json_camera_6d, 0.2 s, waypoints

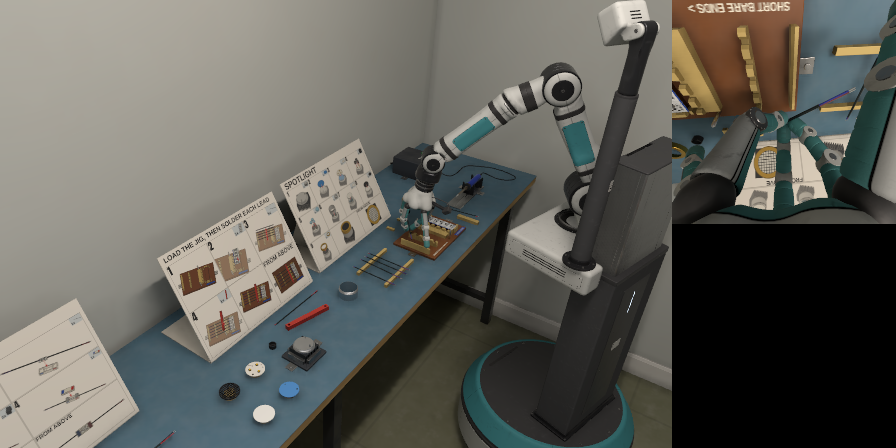R 243 7 1917, -21 81 55, -98 -19 -9, 6, tips 0 -6 145, 116 -38 125, 7 11 148, -9 11 149, -109 -35 131. Base. Camera 1105, 1 -84 -53
{"arm": {"position": [0.243, 0.007, 1.917], "rotation": [-0.027, 0.560, -0.828, -0.978, -0.186, -0.094], "gripper": 0.006, "thumb": [0.000, -0.006, 0.145], "index": [0.116, -0.038, 0.125], "middle": [0.007, 0.011, 0.148], "ring": [-0.009, 0.011, 0.149], "little": [-0.109, -0.035, 0.131]}, "base": [0.000, 0.000, 0.000]}

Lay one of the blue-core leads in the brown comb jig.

{"arm": {"position": [0.256, -0.005, 1.935], "rotation": [-0.277, 0.532, -0.800, -0.934, -0.344, 0.095], "gripper": 0.000, "thumb": [0.000, -0.001, 0.143], "index": [0.116, -0.038, 0.125], "middle": [0.007, 0.007, 0.146], "ring": [-0.009, 0.009, 0.148], "little": [-0.111, -0.036, 0.130]}, "base": [0.000, 0.000, 0.000]}
